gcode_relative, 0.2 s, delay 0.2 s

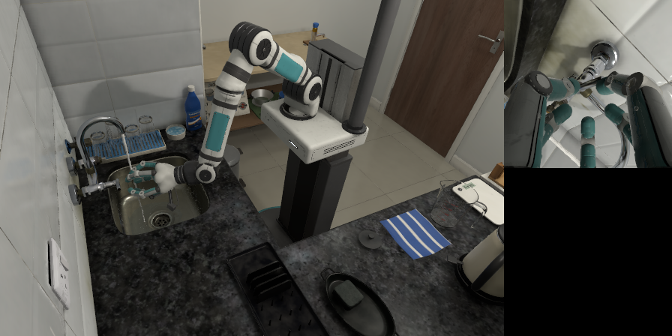R 712 10 1019, 85 -46 -25, 12 -29 95, 42, tips 0 -29 147, 27 -9 147, 17 23 147, -17 23 147, -27 -8 146. Base. Camera 797 885 1804, -39 -64 -66, -87 49 5

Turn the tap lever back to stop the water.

G91 G1 X0.2 Y-0.7 Z-0.4 A0.0 B0.0 C0.0 S41.9
